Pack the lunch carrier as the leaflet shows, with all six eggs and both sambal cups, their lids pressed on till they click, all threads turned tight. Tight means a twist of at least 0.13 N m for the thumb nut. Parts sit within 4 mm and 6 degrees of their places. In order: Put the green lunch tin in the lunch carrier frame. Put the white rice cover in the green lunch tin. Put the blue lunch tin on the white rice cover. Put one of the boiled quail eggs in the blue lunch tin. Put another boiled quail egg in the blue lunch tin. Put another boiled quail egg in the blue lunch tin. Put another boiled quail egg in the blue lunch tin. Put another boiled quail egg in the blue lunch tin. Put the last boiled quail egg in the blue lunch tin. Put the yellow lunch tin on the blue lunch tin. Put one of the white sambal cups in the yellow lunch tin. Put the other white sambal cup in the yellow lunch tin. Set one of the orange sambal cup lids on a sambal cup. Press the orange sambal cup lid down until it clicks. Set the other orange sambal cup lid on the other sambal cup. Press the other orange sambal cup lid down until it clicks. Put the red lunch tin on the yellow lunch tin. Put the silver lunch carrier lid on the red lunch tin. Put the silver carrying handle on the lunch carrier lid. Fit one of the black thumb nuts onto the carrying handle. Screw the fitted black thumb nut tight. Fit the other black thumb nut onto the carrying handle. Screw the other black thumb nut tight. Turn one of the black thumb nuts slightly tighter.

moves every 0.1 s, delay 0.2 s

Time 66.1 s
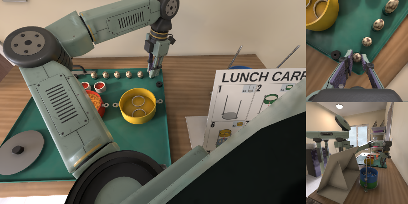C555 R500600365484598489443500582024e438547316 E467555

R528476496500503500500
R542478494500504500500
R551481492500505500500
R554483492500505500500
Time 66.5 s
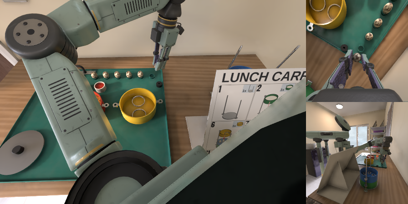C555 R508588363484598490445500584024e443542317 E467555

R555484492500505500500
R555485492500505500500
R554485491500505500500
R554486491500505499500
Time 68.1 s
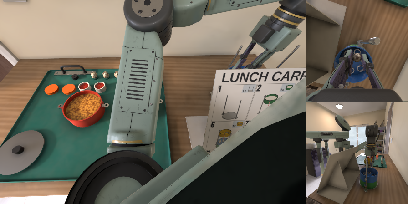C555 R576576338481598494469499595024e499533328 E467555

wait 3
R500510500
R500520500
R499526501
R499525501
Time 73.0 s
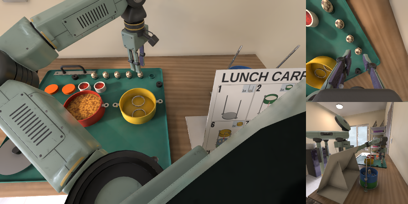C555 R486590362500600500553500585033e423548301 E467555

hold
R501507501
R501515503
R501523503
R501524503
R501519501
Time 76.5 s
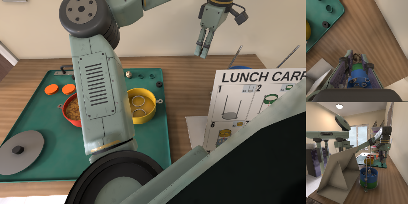C555 R551573361499600500562501579024e471535327 E467555

R545499476500502499500
R539505479500502500500
R531511483500502500500
R519514490
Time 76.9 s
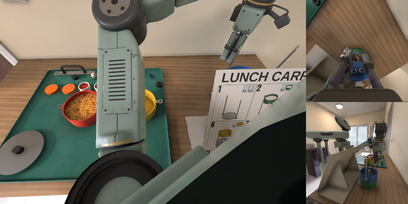C555 R571571351500600500565500576024e487532328 E467555

R507513496
R502509499
hold
hold
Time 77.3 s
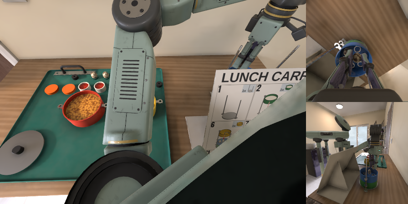C555 R580576346499600500566500575024e494534329 E467555

hold
hold
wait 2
R500509501
R500519501500501500500
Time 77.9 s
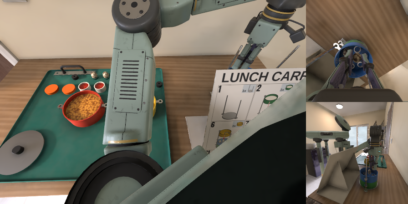C555 R580576346500600500566500575024e493535329 E467555

R499525502
R499524502
R499518501
R499511501
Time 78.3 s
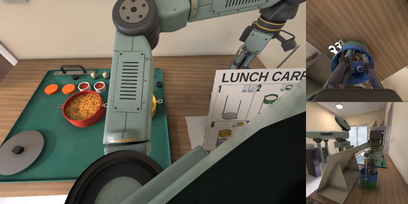C555 R580583347500600500567500574024e492537330 E467555

R500505501
R500502500
hold
hold
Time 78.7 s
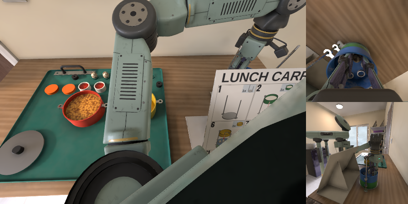C555 R580588347500600500567500574024e492540332 E467555

hold
R500500500500500500504
hold
R500494500
R500484500
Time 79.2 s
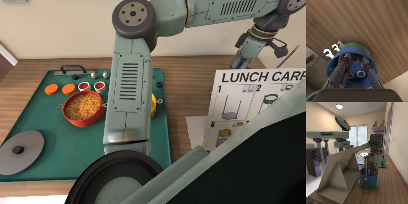C555 R579589347500600500567500574025e491540332 E467555

R500474501
R498468502
R493472509
R486483519
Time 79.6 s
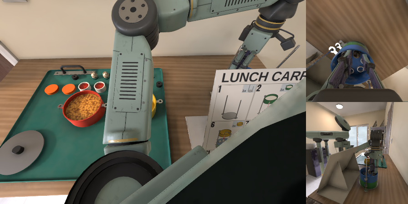C555 R579582347500600500567500574028e492537330 E467555

R478495527500500500505
R474500530
R468503523
R460505511
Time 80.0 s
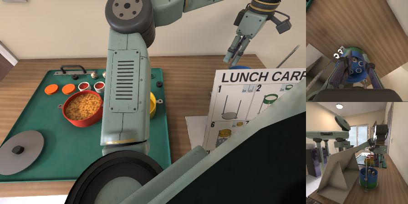C555 R572575356500600500567500574029e490535329 E467555

R451507504
R447508502
R444510502
R444510501
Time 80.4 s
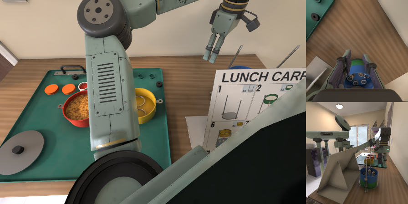C555 R558576361500600500567500574033e476537329 E467555

R445509501
R444509502
R445508502
R443509502
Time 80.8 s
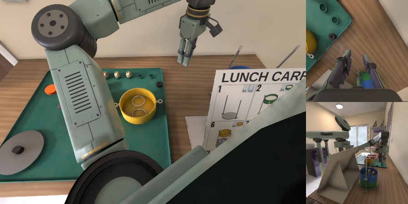C555 R531581361501600500567499574033e454540323 E467555

R443509502e461508474
R445509501
R444509501
R445509502
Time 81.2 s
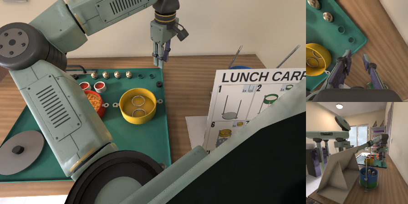C555 R510584362501600500567499574033e437544313 E467555

R446509502
R451508501
R459507501e484495475
R473505501e492487481
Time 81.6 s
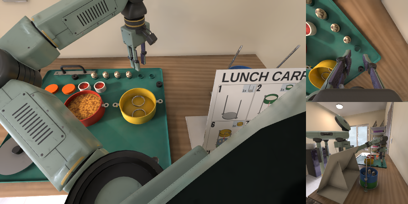C555 R484588363501600500567500574033e423549302 E467555

R486502501
R495500500
hold
R500500500
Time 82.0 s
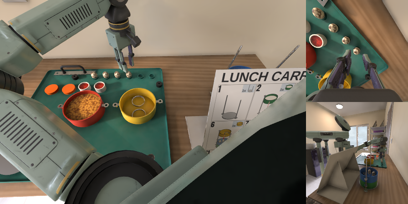C555 R474590363500600500567500574033e418547294 E467555

hold
hold
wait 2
R500507500
R500515500
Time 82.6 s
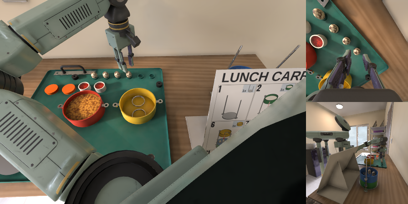C555 R474590363500600500567500574033e418547294 E467555

R500522501
R500524501
R500519500
R500512500
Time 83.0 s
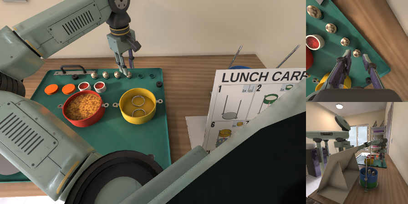C555 R474594363500600500567500574033e418550294 E467555

hold
R500502500
hold
R500500500500500500490
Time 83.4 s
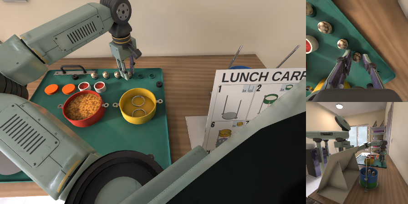C555 R474602363500600500567500574033e417553294 E467555

hold
hold
hold
hold
hold
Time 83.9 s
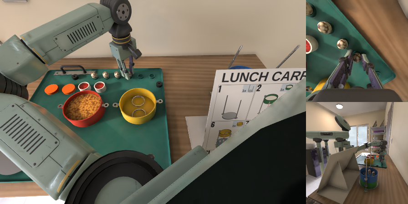C555 R474602363500600500567500574024e417553294 E467555

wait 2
R500491500
R501481500
R505476499
R511477499500501500500
R526479499500503500500
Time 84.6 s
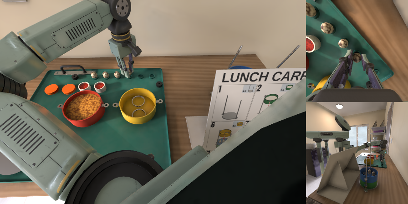C555 R474599363500600500567500574024e417551294 E467555

R540481498500506500500
R551483498500507500500
R554485498500507500500
R553487498500507500500
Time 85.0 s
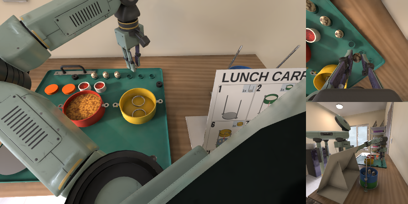C555 R484589363500600500570500571024e423546299 E467555

R553488497500507500500
R553488497500507499500
R554488497500508499500
R553488498500508500500
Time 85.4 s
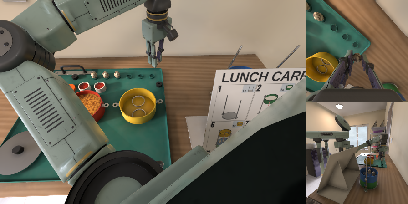C555 R507583362499600500577501563024e435540310 E467555

R554488498500507500500
R554488497500507499500
R553488497501507499500
R553488497501507499500
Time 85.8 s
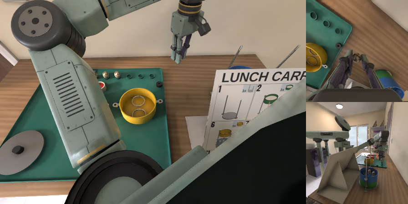C555 R529577361499600500584501555024e452537320 E467555

R554489495500508500500
R552492491500508500500
R553494485501508499500
R550498478501508499500
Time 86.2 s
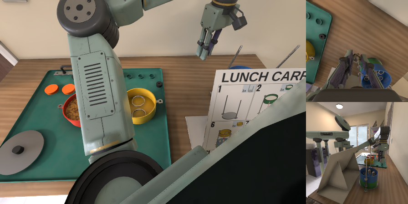C555 R552573359500600500589501545024e471534326 E467555

R547501472500509500500
R541504467500508500500
R537507462500508499500
R531510461500507499500e521506502
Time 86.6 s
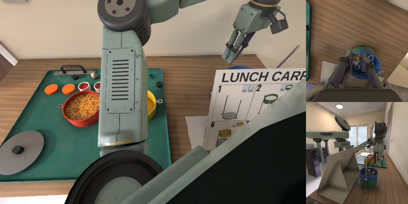C555 R571571352500600500593500536024e489533328 E467555

R524511464500506499500e519512505
R516509473500505500500e514510504
R508504484500503500500
R504502492
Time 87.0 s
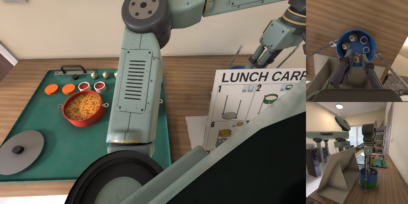C555 R587575334500600500597500524024e499536329 E467555

hold
hold
hold
hold
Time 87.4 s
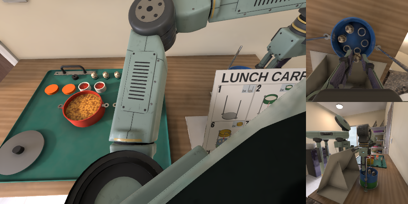C555 R589576330500600500598500521024e502537329 E467555

hold
R500500500
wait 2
R500510500
R500520500
R501525500
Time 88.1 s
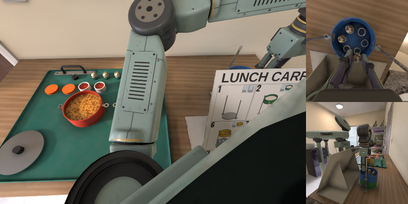C555 R589576330500600500598500521024e502537329 E467555

R501523498
R501518498
R500511499
R500506500
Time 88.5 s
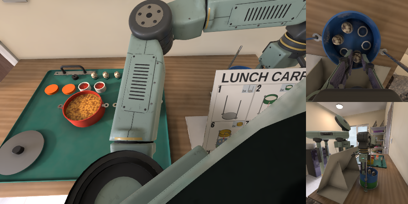C555 R590587330500600500598500521024e501541331 E467555

hold
hold
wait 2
R500501500500499500504
hold
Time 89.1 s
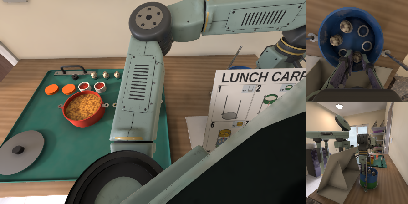C555 R590589330500600500598500521024e500542332 E467555

R500495500
R500485500
R500477500
R500474501
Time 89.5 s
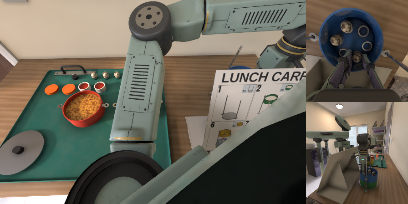C555 R589587330500600500597500522028e500542332 E467555

R495477509500501500500
R487482522500502500500
R478488535500503500500
R474494541500503500500
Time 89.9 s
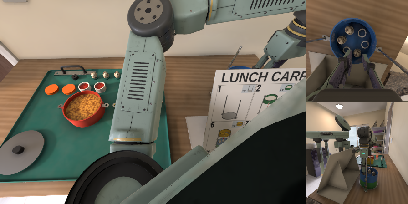C555 R588577332500600500598500521028e501538330 E467555

R471498545500504500505
R470500544500504500500
R466501541500504500500
R460502536501504500500
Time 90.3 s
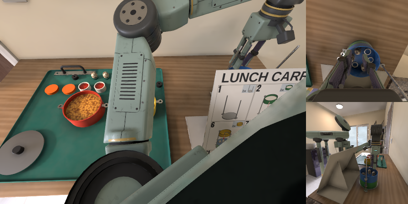C555 R578575347500600500599500517029e493539331 E467555

R455504529501504500500
R452505522500504501500
R450506515500504501500
R447507509500503500500
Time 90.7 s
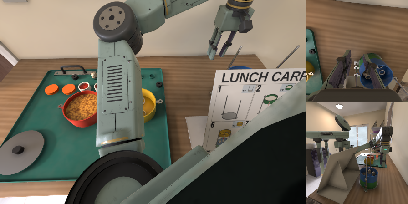C555 R562576363501600500599499511033e481542332 E467555

R445507503500503500500
R446507499500504501500
R447508496500504501500
R447508496499503500500e456496475
